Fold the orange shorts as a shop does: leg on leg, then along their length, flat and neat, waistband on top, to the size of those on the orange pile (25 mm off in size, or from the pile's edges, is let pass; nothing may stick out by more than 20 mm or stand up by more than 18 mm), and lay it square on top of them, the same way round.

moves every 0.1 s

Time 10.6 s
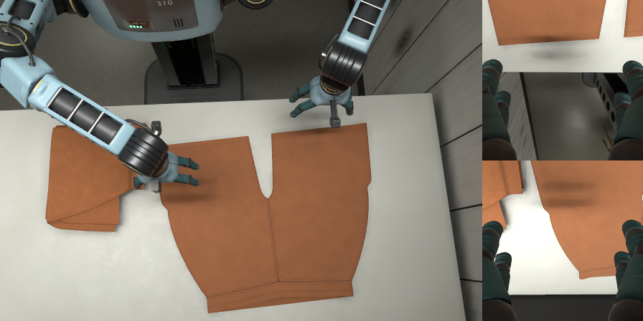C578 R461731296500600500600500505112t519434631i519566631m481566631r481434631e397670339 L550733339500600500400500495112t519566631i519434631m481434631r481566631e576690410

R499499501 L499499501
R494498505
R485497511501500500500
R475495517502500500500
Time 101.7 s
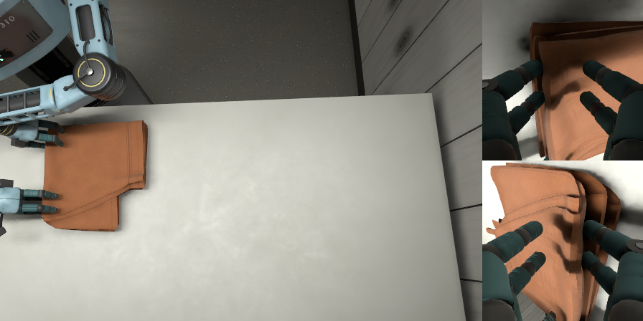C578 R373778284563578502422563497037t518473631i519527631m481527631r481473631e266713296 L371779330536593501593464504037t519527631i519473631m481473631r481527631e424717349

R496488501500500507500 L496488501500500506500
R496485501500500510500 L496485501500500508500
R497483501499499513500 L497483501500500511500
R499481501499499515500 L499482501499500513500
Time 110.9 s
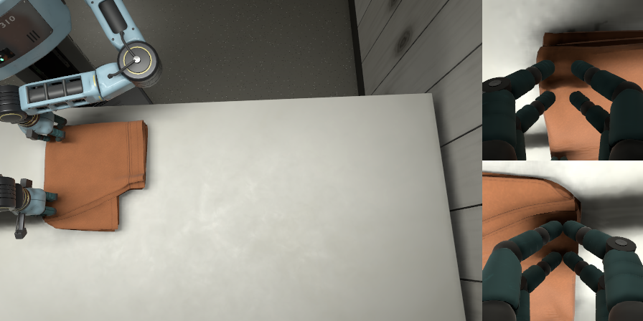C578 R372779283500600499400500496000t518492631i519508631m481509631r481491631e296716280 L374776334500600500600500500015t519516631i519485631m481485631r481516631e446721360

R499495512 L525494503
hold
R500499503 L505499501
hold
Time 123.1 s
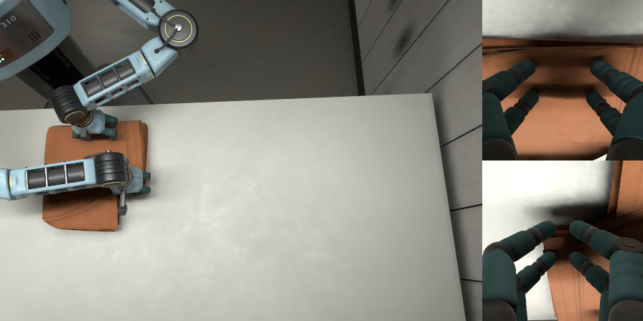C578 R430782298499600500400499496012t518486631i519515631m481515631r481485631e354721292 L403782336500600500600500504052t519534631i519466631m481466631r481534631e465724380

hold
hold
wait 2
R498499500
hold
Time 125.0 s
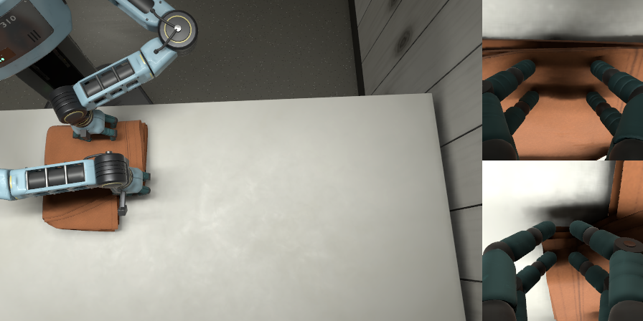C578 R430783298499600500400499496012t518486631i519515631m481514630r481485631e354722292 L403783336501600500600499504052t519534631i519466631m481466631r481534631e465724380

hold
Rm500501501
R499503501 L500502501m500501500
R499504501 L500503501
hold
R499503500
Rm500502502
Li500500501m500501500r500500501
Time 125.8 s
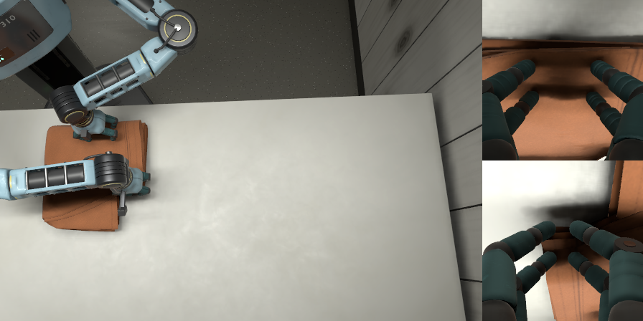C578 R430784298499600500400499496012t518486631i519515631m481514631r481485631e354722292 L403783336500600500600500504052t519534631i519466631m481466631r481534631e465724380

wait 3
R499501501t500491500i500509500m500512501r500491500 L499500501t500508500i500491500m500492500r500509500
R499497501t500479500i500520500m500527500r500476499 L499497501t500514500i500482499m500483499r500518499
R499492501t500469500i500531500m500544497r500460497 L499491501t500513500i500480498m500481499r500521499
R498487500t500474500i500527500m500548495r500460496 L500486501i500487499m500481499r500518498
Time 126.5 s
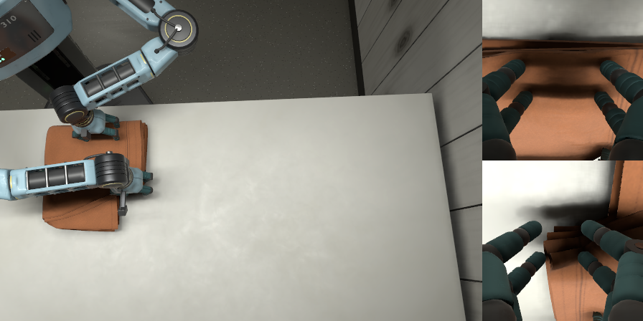C578 R430783298499600500400499496047t518467631i519531631m481533632r481467631e354721292 L404782336500600500600500504076t519546631i519453631m481455631r481547631e465724380

R496483498m500533495r500481499 L502483501i500496499m500487498r500505499
R494481496m500505500r500497501 L505483502i500501500m500499500r500497500
R492478493m500491503r500505502 L509482503i500503500m500505501
R490476492500499500500m500488503 L511480504
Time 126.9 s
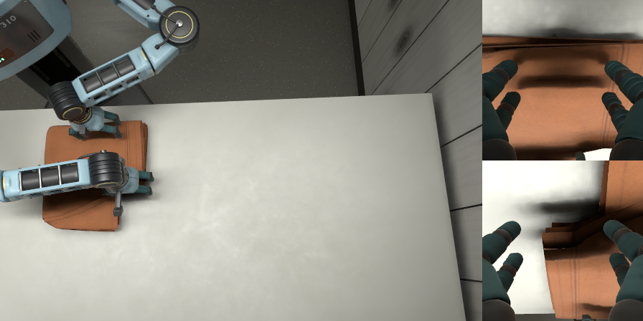C578 R428777296499600500400499496080t518452631i519548631m481557629r481449630e353719290 L405776336501600500600499504083t519548631i519449631m481447630r481551631e466721381

R489473490m500492502 L514478505r500498500
R487471489 L514476505
R487471489500499499500 L515474505500499500500m500502500r500499500
R487471488 L515474505m500501500
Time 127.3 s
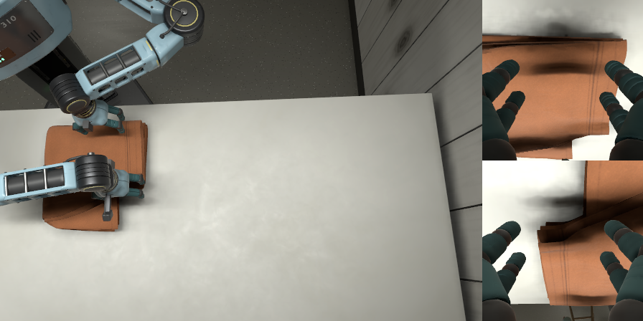C578 R425768293500600500400500495080t518452631i519548631m481549631r481451631e349715287 L410769338500600500600500505081t519548631i519451631m481450631r481549631e469717385

R487471489m500499500 L515475505
R488473490 L514477505
R489476491 L512479505501499500500
R491480492 L510483504
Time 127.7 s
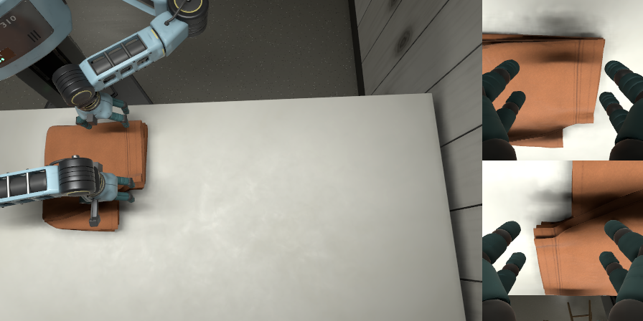C578 R421759289500600500400500494080t518452631i519548631m481549631r481451631e345711284 L415761339500600500600500505081t519548631i519451631m481451631r481549631e472714389

R494486495 L506489503
R497493498500499500500 L503494502
L500498501
hold
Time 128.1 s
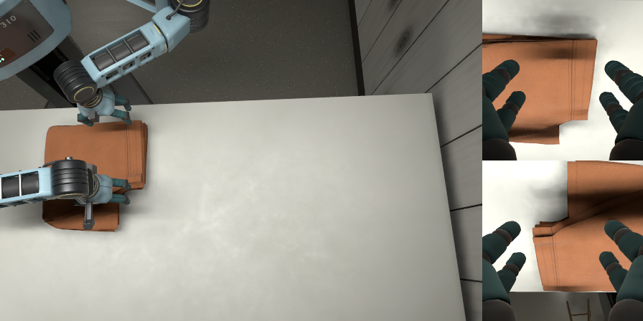C578 R420756288500600500400500494080t518452631i519548631m481549631r481451631e344709284 L417758340500600501600500506081t519548631i519451631m481451631r481549631e472713391

L499500500
hold
hold
R494496498t500494500i500506500m500506500r500495500 L494496500t500506500i500495500m500495500r500505500
R488492495t500482500i500518500m500517500r500483500 L487492500t500517500i500483500m500483500r500517500
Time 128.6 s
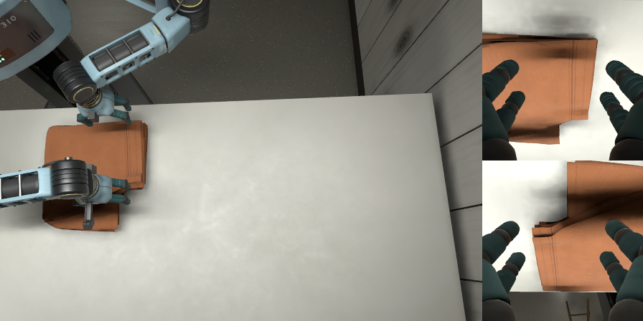C578 R419755287500600500400500493086t518448631i519551631m481551631r481449631e343709283 L416758340500600501600500506087t519552631i519449631m481449631r481551631e472712390

R482487492 L480487500500501500500
R477484490 L475485499t500511500r500512500
R475482488 L472482499i500496500
R473481487 L470481499500501500500e487487475
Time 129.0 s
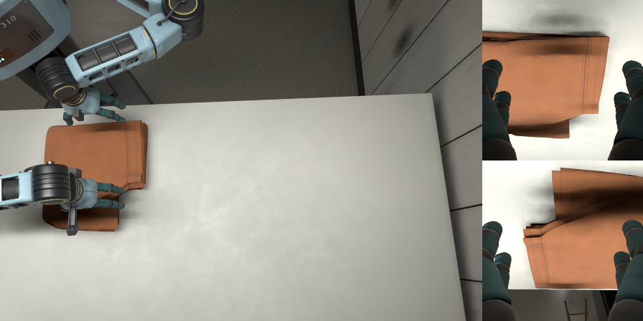C578 R412750284501600500400501493112t518434631i519566631m481566631r481434631e337708281 L408753339500600501600500505112t519566631i519434631m481434631r481566631e469710384

R472480486 L469480499
R471479486 L468479499e485473477
R471479487500500501500 L468480499499501500500e484474478
R472479487e477489496 L469480500e484471481
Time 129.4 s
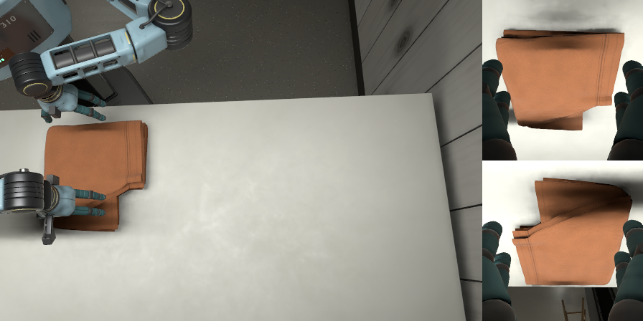C578 R403744279501600500400501494112t518434631i519566631m481566631r481434631e329705278 L398746339501600500600499504112t519566631i519434631m481434631r481566631e464703376

R473480488e478485497 L471481500e483473483
R475481489e479486498 L473482500500501501500e482477484
R478484490e482490499 L476484500e484483486
R482486492 L479487500
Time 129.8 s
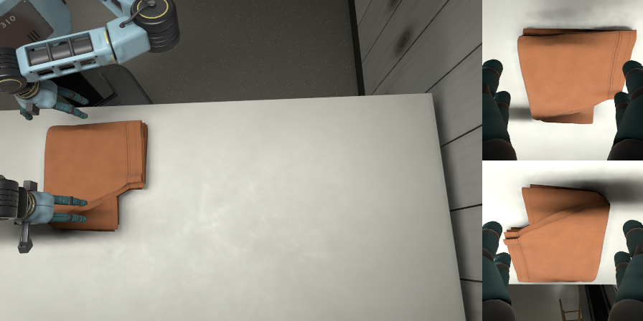C578 R395738274500600500400500494112t518434631i519566631m481566631r481434631e321701277 L389740338500600500600500503112t519566631i519434631m481434631r481566631e458695370

R489491495 L487492500
R494495498
L498498501
hold
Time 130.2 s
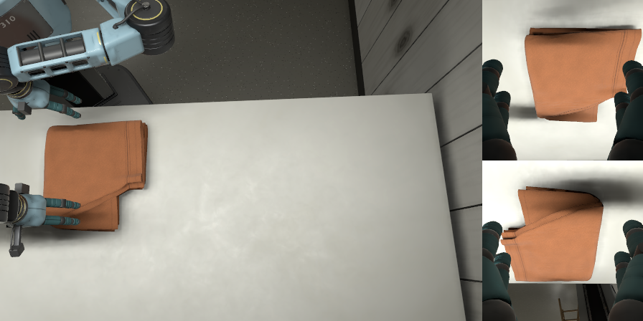C578 R393736273500600500400500494112t518434631i519566631m481566631r481434631e319700277 L387739338500600500600500503112t519566631i519434631m481434631r481566631e456693368

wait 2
L500500501
hold
R501500502
L501500502
R501499502500501500500
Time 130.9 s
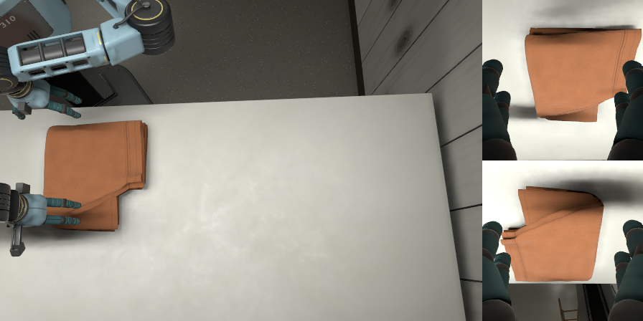C578 R393736273500600500400500494112t518434631i519566631m481566631r481434631e319700277 L387739338500600500600500503112t519566631i519434631m481434631r481566631e456693368

hold
hold
hold
hold
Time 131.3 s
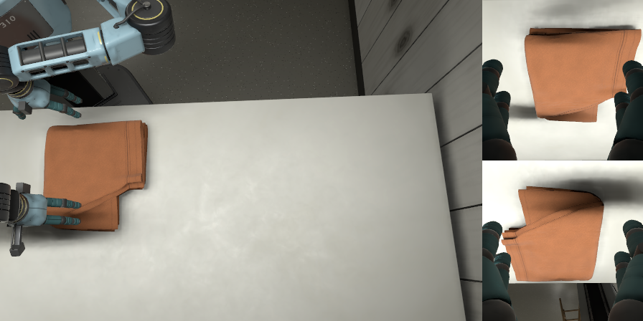C578 R393736273500600500400500494112t518434631i519566631m481566631r481434631e319700277 L387739338500600500600500503112t519566631i519434631m481434631r481566631e456693368

hold
hold
hold
hold
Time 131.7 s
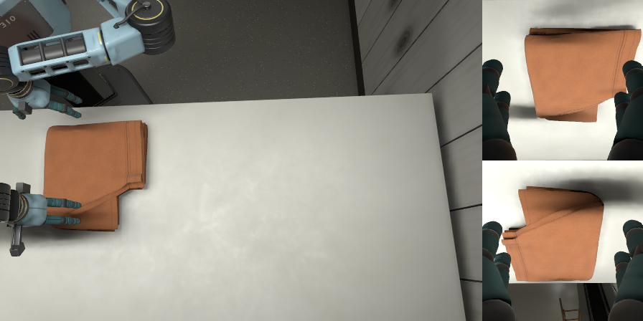C578 R393736273500600500400500494112t518434631i519566631m481566631r481434631e319700277 L387739338500600500600500503112t519566631i519434631m481434631r481566631e456693368

done
